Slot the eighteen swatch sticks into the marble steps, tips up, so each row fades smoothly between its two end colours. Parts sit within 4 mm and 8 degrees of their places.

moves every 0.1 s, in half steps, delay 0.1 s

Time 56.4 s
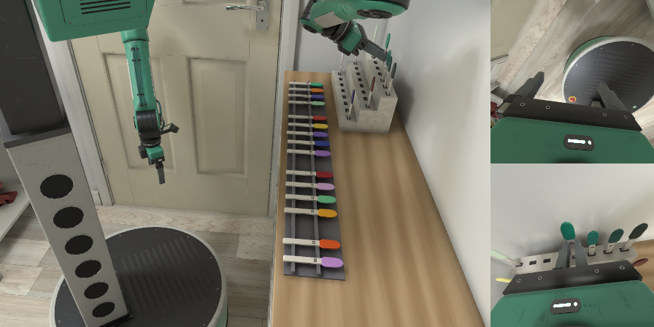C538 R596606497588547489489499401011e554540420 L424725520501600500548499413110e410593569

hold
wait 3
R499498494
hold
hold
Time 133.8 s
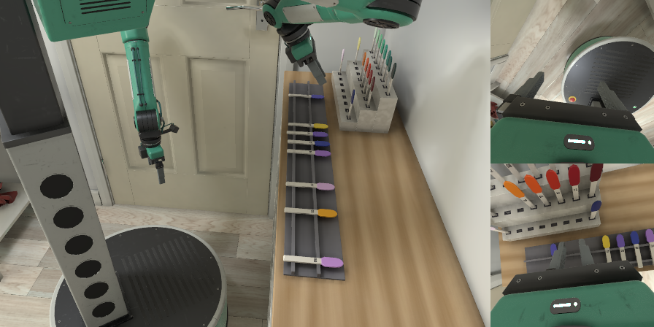C538 R553619485553584494489500401027e556541408 L424725520501600500548499413110e410593569

R469512386503500531500e497490374
R472514386503500531500e490488371
R474512387503500531500e482484375
R475512388503500531500e475478375
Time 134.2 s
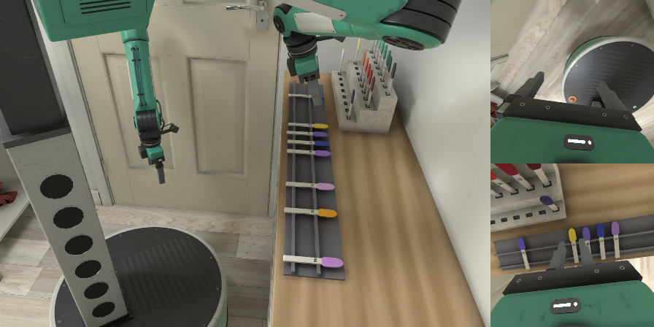C538 R547622462533594496489500401027e556539381 L424725520501600500548500413110e410593569

R475512388503500531500
R477510389504500529500
R476512391504500529500
R474512390503500531500
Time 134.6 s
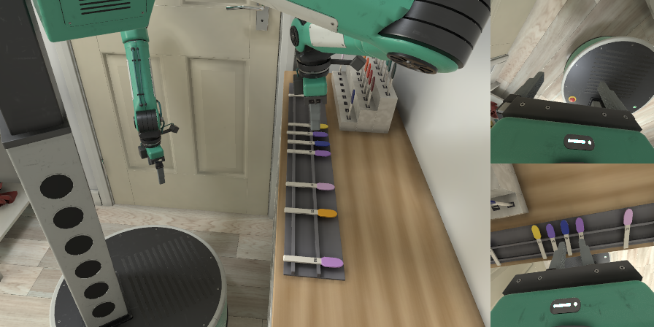C538 R541625439511599499489500401027e549535355 L424725520501600500548500413110e410593569

R474514390503502531500
R476514391503502531500
R476516391503500531500
R478518392503498531500
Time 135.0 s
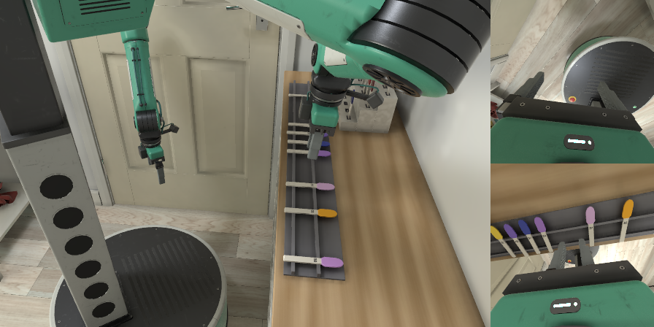C538 R536628415489599502489500401027e536529333 L424725520501600500548500413110e410593569

R479518400503500531500
R480518413501500530500
R484518433502500526500
R487518449501500523500
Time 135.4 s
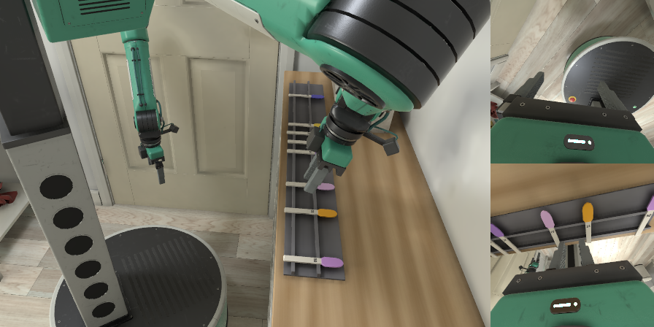C538 R532631397469595504488500401027e525525322 L424725520501600500548500413110e410593569

R492516470502500518500
R496512485502498511500
R496506495
R496500499499500502500
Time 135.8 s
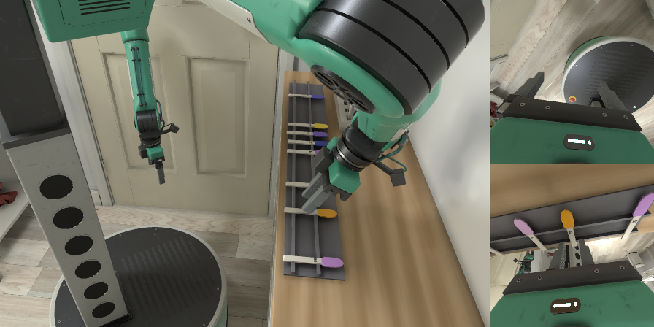C538 R530635387454589506489501401027e524526321 L424725520500600500548500413110e410593569

hold
R499498502
hold
hold
hold
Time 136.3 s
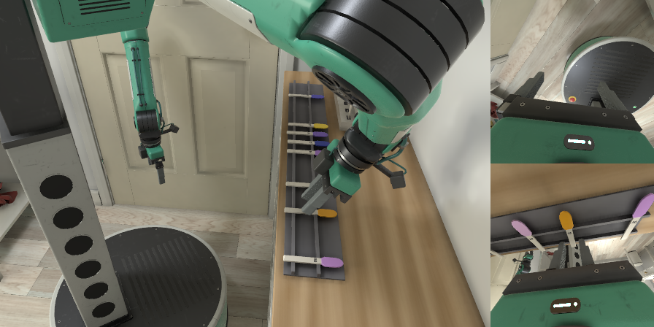C538 R530636387453588505489500401027e524526321 L424725520500600500548500413110e410593569

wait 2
R496498502
Re507496505
hold
R499498502
hold
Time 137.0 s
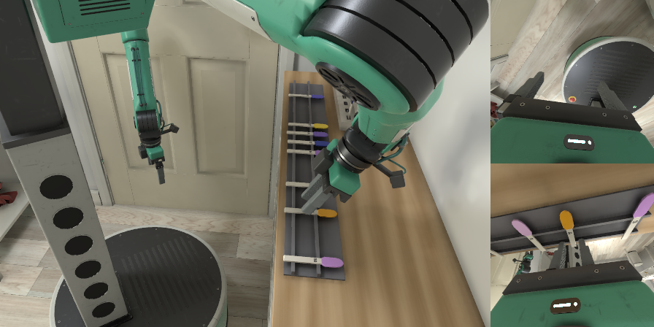C538 R530636387453588505489500401027e525526322 L424725520500600500548500413110e410593569

R497500501
R497510501
R499520502
R500522500
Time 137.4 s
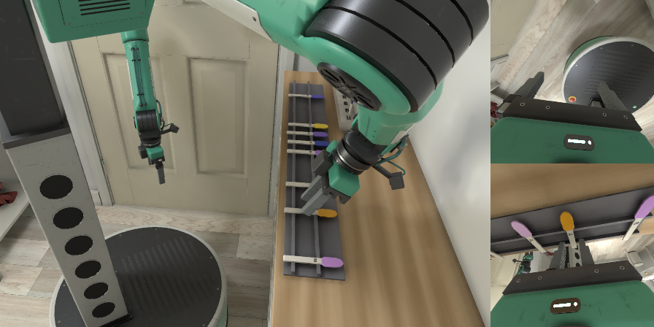C538 R530637387453588506489500401027e525526322 L424725520501600500548500413110e410593569

R498520499
R497514501
R497506501
R497500501
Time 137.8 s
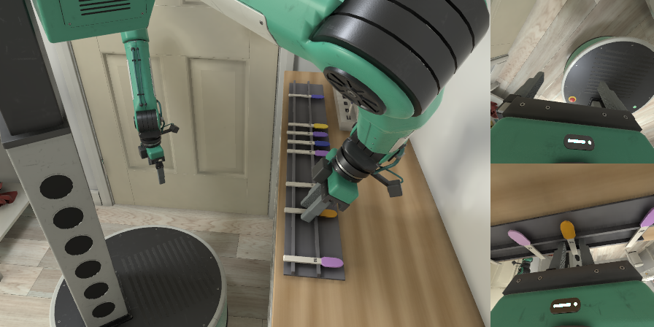C538 R530641387453588505489500401027e527528324 L424725520500600500548500413110e410593569

hold
R497498501500498500481
hold
hold
hold
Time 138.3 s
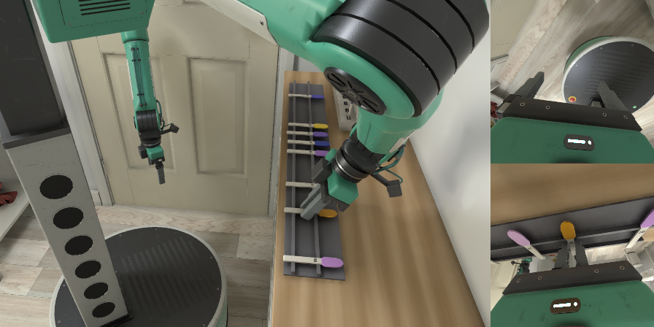C538 R530641387453588505490500401013e527528324 L424725520500600500548500413110e410593569

R500490507499502494500
R502476518499502484496
R506464541498500479500
R511458568498500474500
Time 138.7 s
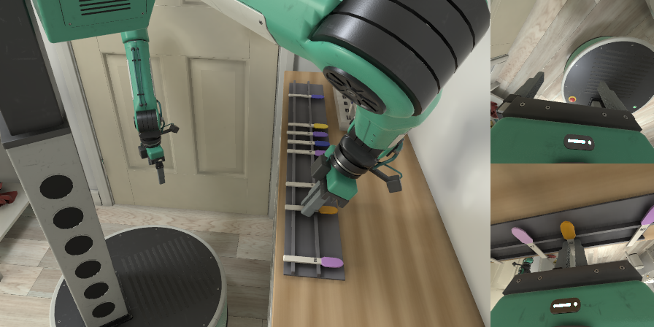C538 R530639389457590505489500401011e527527323 L425725520500600500548500413110e410593569

R518460590498500472500
R520464601496500471500
R520468604496500471500e556510563
R521472607498500472500e559514573
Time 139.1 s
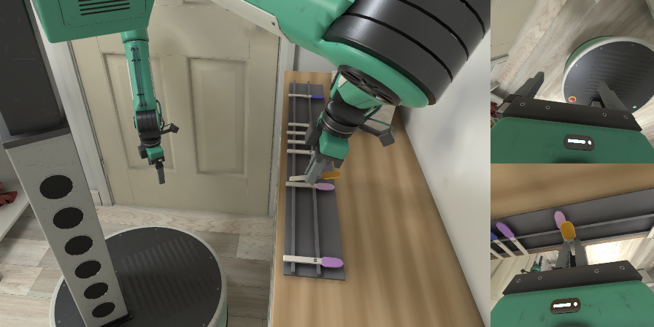C538 R534632406476597502489500401011e532528328 L424725520500600500548500413110e410593569

R521474607498500472500
R518476607498500472500
R518478607498500472500
R521480607498500472500
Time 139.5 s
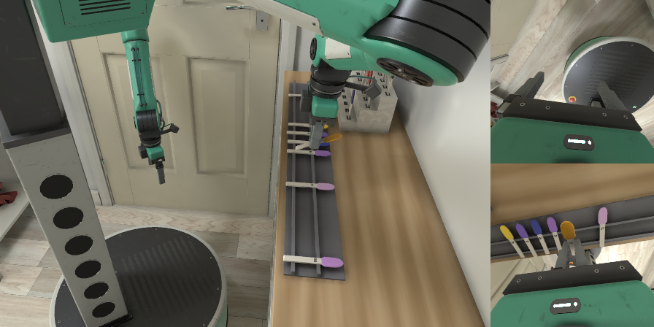C538 R539626428497600500489500401011e544532345 L424725520500600500548500413110e410593569

R521480607498500472500e548514614
R522478608496500471500
R522480608496500471500
R521482607498500472500
